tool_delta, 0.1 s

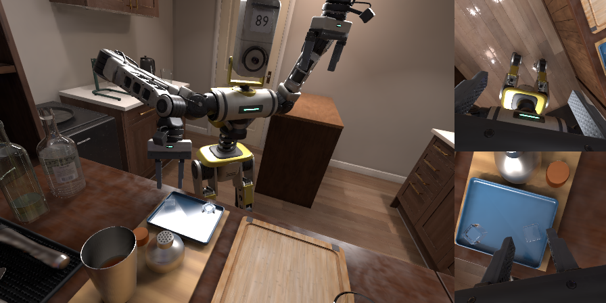R -116 384 477, 6 93 -36, -99 0 -17, 44. L 281 62 685, 0 100 0, -88 0 -48, 110. Base. Camera 1465, 5 48 87, 99 -11 0

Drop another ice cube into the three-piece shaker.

R482495503501498498500 L500500500 B500500500
